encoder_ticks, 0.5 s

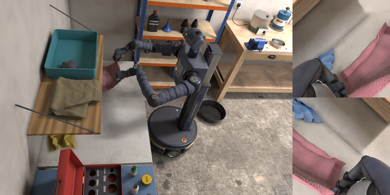R joints 44 41 -30 111 36 -76 30, 612 -224 901, 27 5 -96, 95 16 27, 0, tips 14 38 126, 22 51 126, 4 53 126, -13 47 122, -27 49 110. L joints 84 27 -85 105 35 -75 74, 609 26 901, 26 -4 -96, -95 14 -27, 0, tips 14 -37 125, 19 -52 126, 5 -50 125, -12 -46 122, -28 -49 109. Torso joints 576. Base. Camera 680 1384 2204, -16 -66 -73, -99 10 13
2544,2520,1707,3312,2458,1180,2386,0,14,38,126,22,51,126,4,53,126,-13,47,122,-27,49,110,3000,2360,1080,3239,2450,1190,2889,0,14,-37,125,19,-52,126,5,-50,125,-12,-46,122,-28,-49,109,576,0,0,2048

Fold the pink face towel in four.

2538,2521,1705,3313,2454,1185,2387,0,17,65,115,20,36,120,5,45,123,-12,48,122,-27,50,109,2996,2360,1076,3239,2444,1194,2892,0,17,-60,116,19,-37,120,5,-45,122,-12,-46,122,-28,-49,109,628,0,0,2048
